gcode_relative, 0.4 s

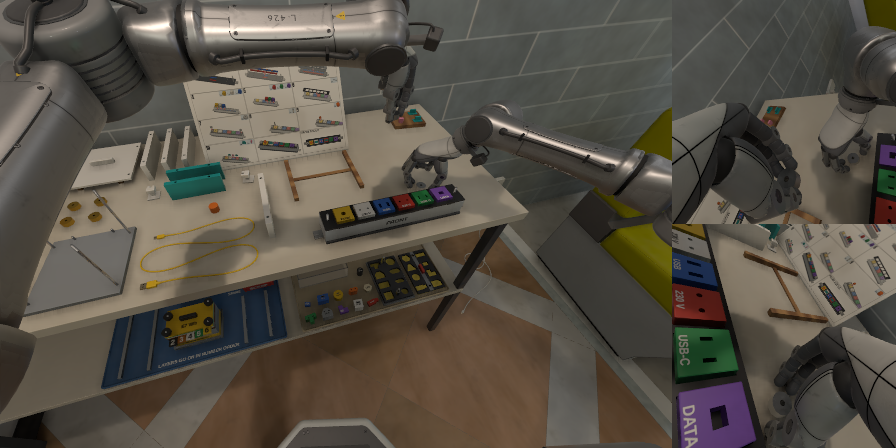R 706 -249 866, 0 0 -100, 51 86 0, 38, tips 14 24 134, 25 78 135, 6 77 135, -11 44 71. L 676 -136 1089, 0 0 -100, -86 51 0, 18, tips 16 -32 134, 26 -66 135, 7 -67 136, -11 -46 61. Base. Camera 135 -4 1368, 66 -2 -75, -3 -100 0

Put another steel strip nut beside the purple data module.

T1 G91 G1 X0.0 Y0.0 Z0.0 A0.0 B0.0 C0.0 S26.8
T1 M100 (thumb) 1.2 5.0 0.0
T1 M100 (index) 0.0 -5.6 0.0
T1 M100 (middle) 0.0 -6.7 0.0
T2 G91 G1 X0.0 Y0.0 Z0.0 A0.0 B0.0 C0.0 S3.4
